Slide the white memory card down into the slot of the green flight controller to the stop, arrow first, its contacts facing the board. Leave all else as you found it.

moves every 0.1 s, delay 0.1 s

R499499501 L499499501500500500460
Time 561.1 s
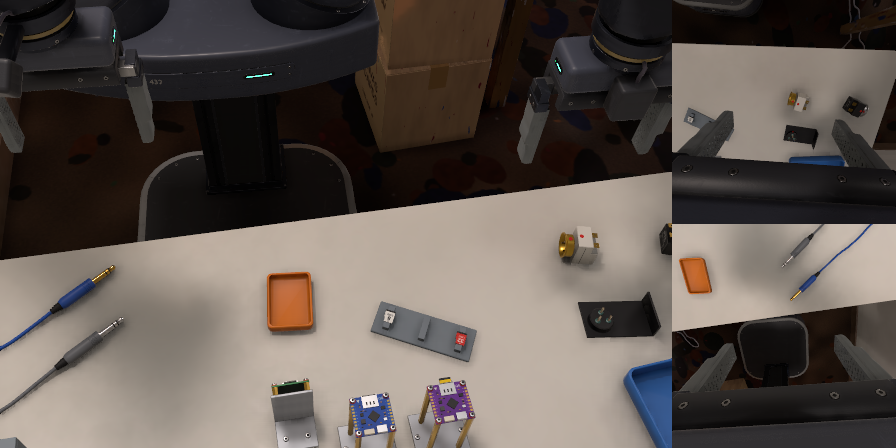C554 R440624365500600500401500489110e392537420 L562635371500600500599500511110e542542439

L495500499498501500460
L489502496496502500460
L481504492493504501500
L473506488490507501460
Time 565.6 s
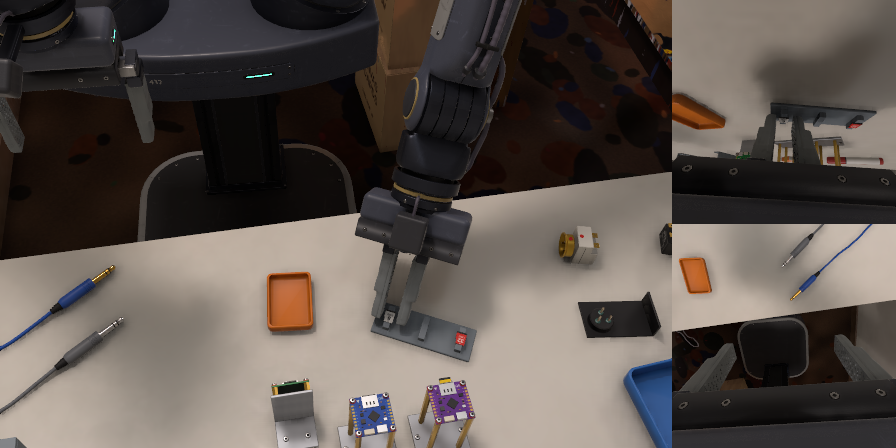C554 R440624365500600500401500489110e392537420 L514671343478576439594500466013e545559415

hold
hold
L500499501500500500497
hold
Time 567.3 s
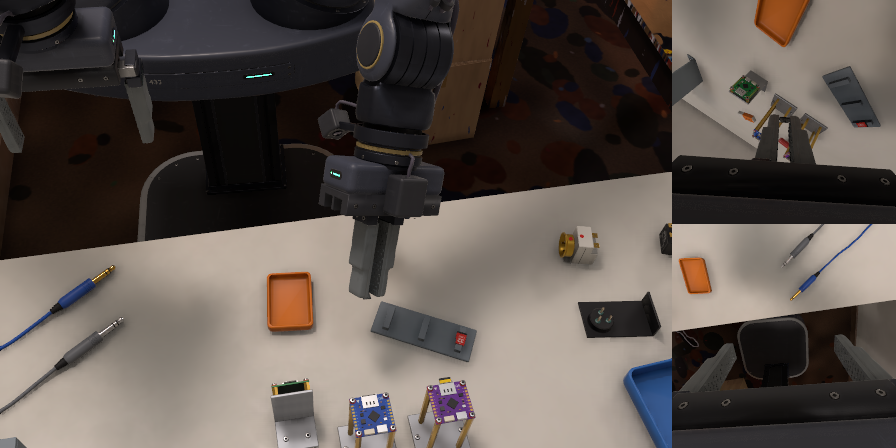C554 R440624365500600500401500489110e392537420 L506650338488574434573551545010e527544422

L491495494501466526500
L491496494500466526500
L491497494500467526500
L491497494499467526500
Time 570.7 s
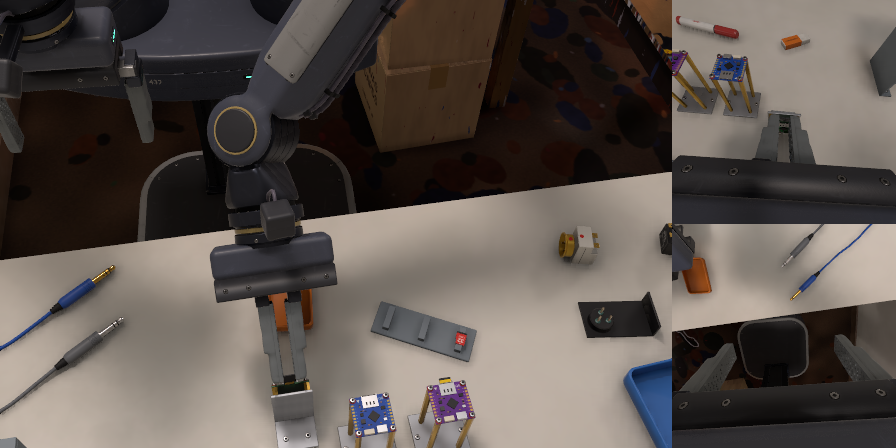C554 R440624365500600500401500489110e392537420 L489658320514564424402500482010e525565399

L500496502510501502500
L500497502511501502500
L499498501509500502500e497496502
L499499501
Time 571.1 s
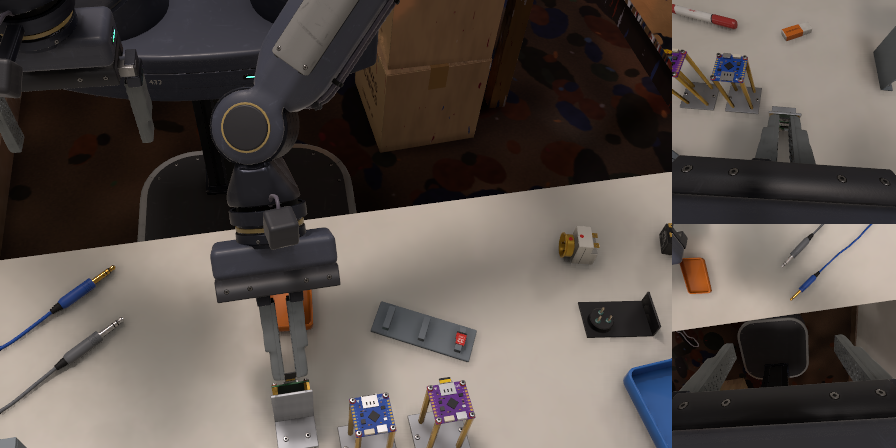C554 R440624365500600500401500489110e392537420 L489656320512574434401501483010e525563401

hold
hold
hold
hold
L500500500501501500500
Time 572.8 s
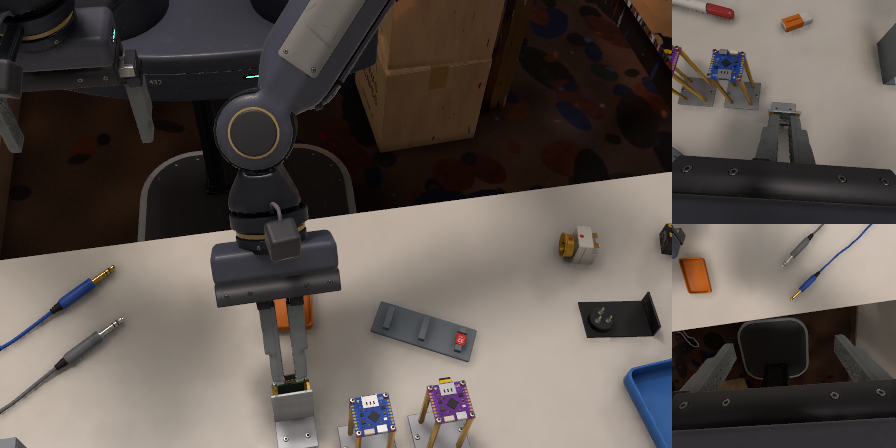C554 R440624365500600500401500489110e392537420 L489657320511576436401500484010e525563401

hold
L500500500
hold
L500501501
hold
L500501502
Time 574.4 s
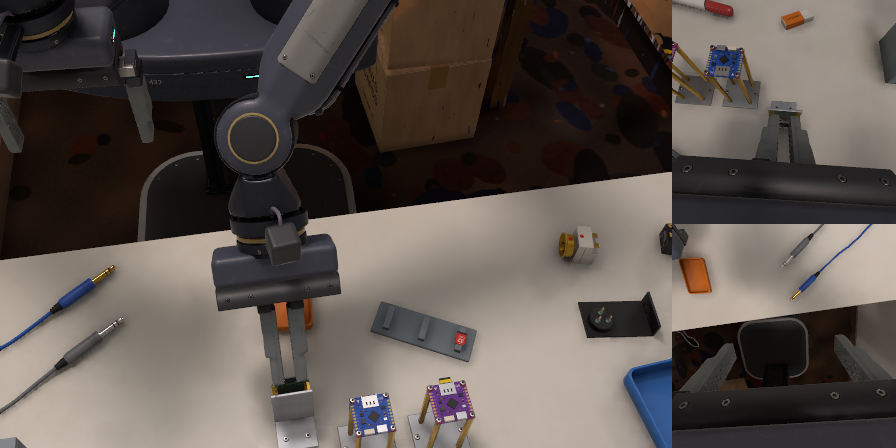C554 R440624365500600500401500489110e392537420 L489659320511576436401500484010e525564400

hold
L500498501501500500500
L500493501505500501500
L500489501510499502500
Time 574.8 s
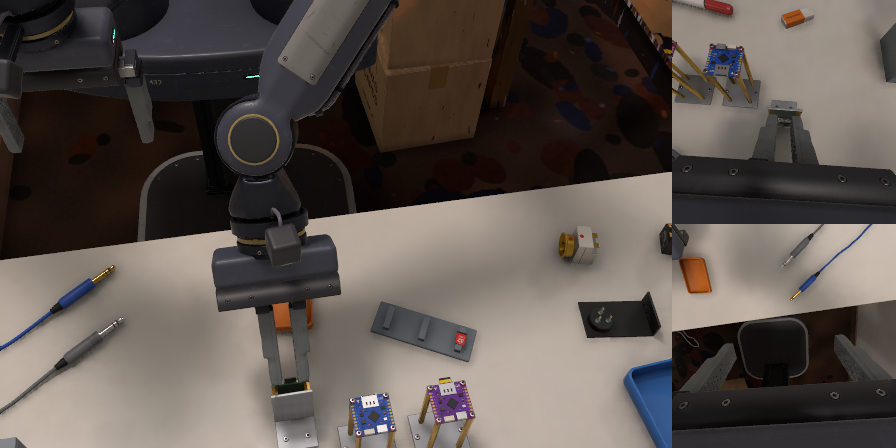C554 R440624365500600500401500489110e392537420 L489659320511577437401501484014e525563401

L498491501516499503500
L496496501520500504500
L494499501520501504500
L493500501517501503500
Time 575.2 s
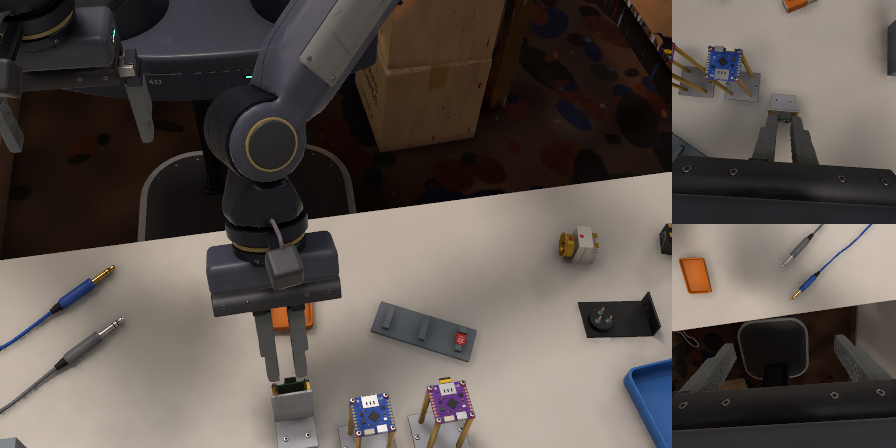C554 R440624365500600500401500489110e392537420 L488656320508591458401500483014e528568398

L494501501509500502500
L497502501
L499502501500500500500
L500502501
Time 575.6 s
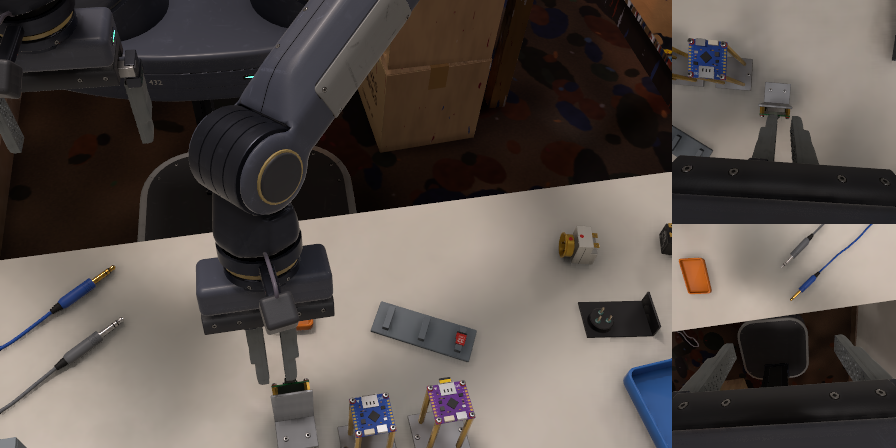C554 R440624365500600500401500489110e392537420 L486657320505595469401500483014e527571396

L500502501
L500503501
L500503501
L500503501
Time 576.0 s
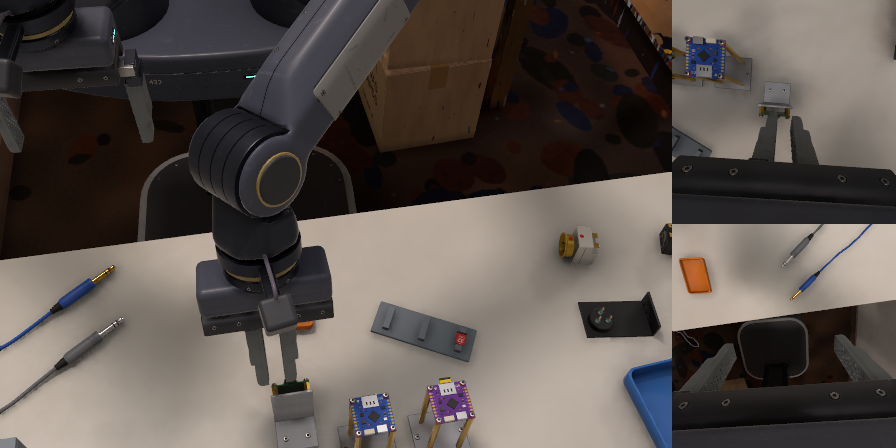C554 R440624365500600500401500489110e392537420 L486658320505595469401500483014e527572396

hold
hold
L500496502500500500526
L500491505499500500500
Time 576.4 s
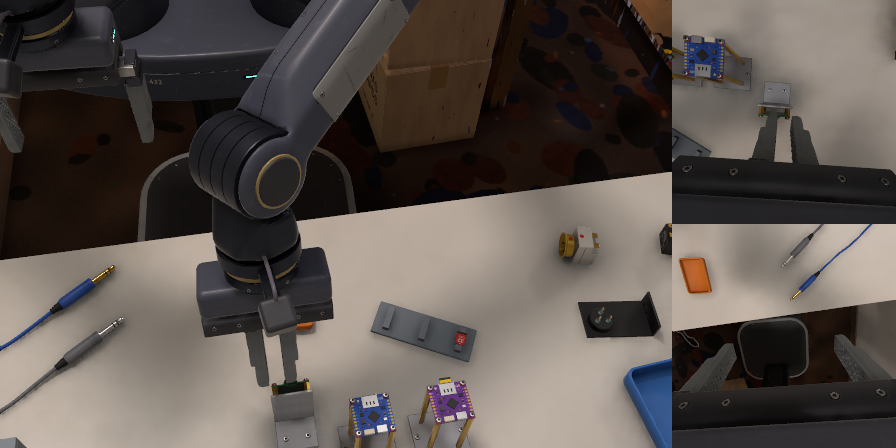C554 R440624365500600500401500489110e392537420 L486658320506595469401500483014e527571396

L498486508495500499500
L498484511490500498500
L498486513487500498500
L498490515486500498500
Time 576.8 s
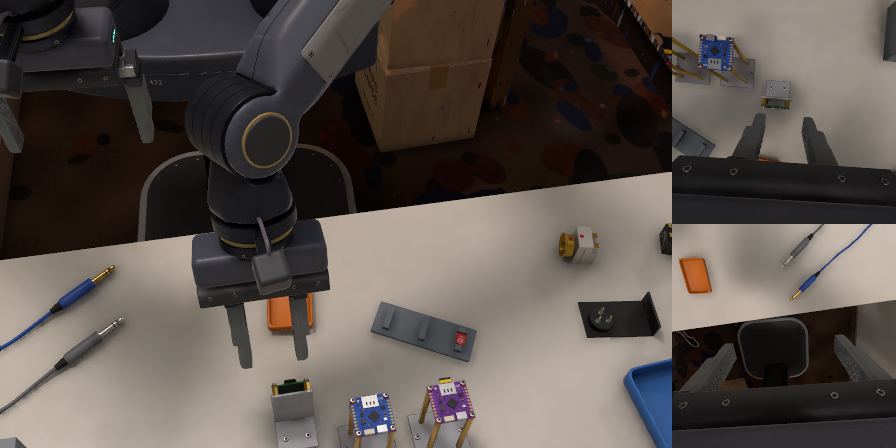C554 R440624365500600500401500489110e392537420 L485652324507590457401500483040e527563402

L497493518486500497500
L496494521487500497500
L496496520490500499500
L497498515495500500500
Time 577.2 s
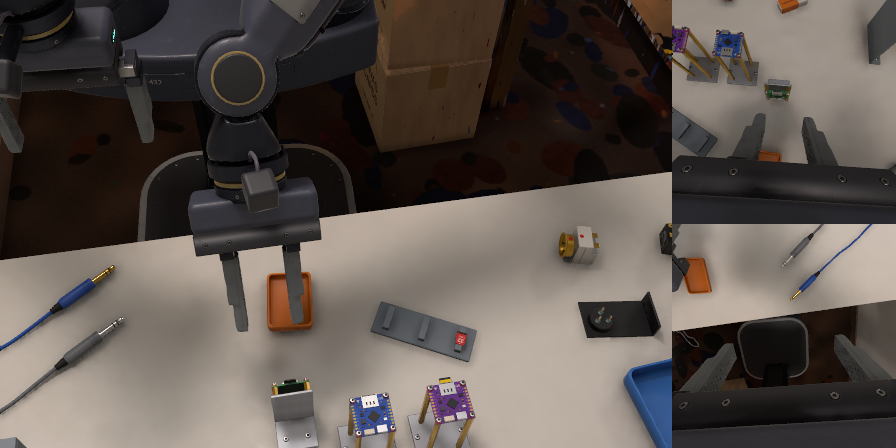C554 R440624365500600500401500489110e392537420 L484650332510580441401500483040e524554408

L499500507498500500500
L500500502
hold
hold
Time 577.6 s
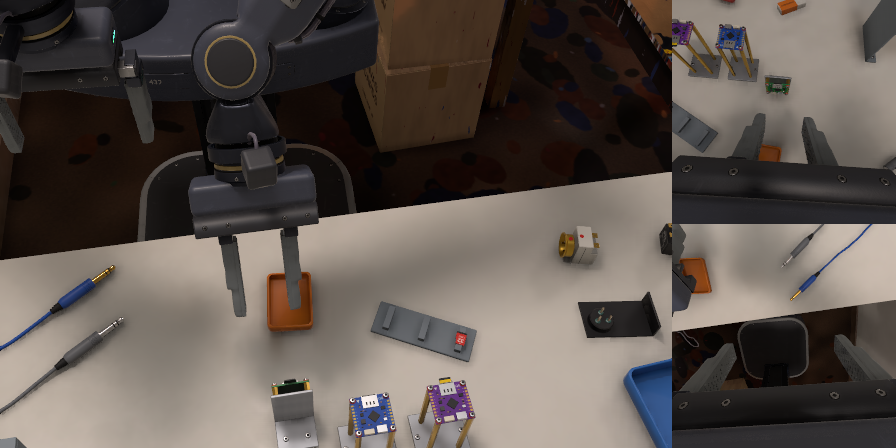C554 R440624365500600500401500489110e392537420 L483650334510579440401500483040e523553409

hold
hold
hold
hold
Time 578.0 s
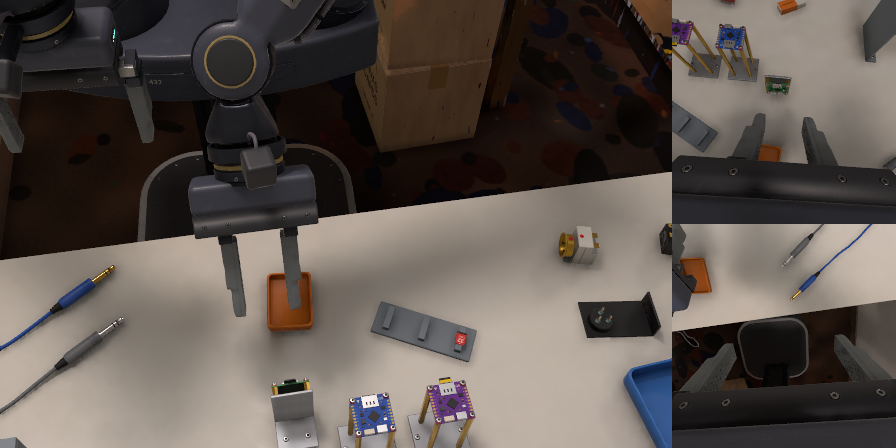C554 R440624365500600500401500489110e392537420 L483650334510579440401500483040e523553409

hold
hold
hold
hold
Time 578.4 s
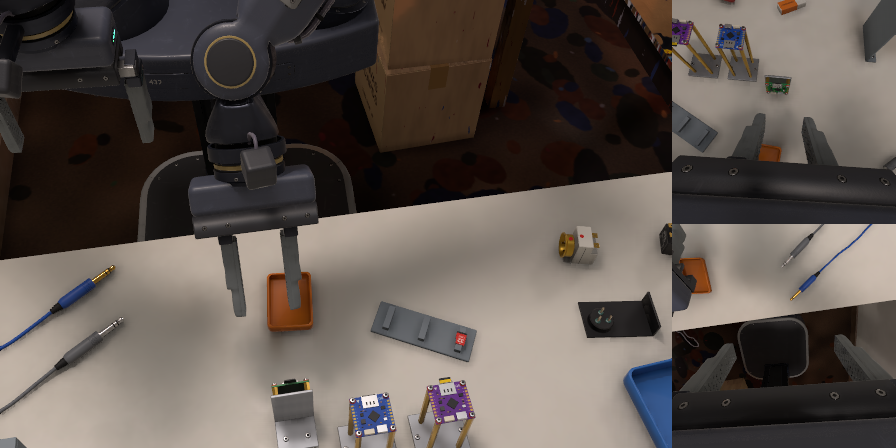C554 R440624365500600500401500489110e392537420 L483650334510579440401500483040e523553409

done
